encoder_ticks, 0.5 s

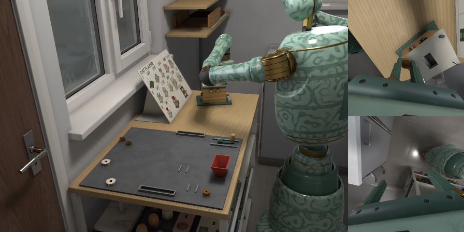R joints 116 101 -87 124 -132 133 -84, 324 -464 209, 1 0 -100, -86 50 0, 110. L joints 82 15 -65 90 125 -140 27, 511 48 131, 0 0 -100, 100 -9 0, 22. Torso joints 263. Base. Camera -637 1408 772, 68 -59 -43, -67 -74 -5
3366,3193,1053,3464,551,3566,1090,110,2985,2213,1305,3074,3470,456,2355,22,263,0,0,2048

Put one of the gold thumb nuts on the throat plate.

3366,3194,1054,3464,551,3567,1090,110,2985,2212,1306,3075,3476,450,1677,0,263,0,0,2048
